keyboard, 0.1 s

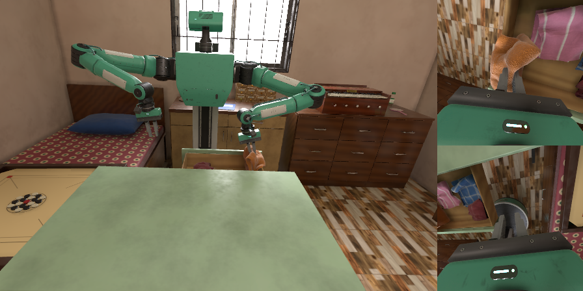R -300 426 1083, 15 99 -1, -99 15 -1, 22. L 202 532 1128, 27 96 -1, -96 27 0, 11. Base. Camera 1320, 2 40 92, 100 -4 0

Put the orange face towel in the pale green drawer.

L> a5 f1 x5
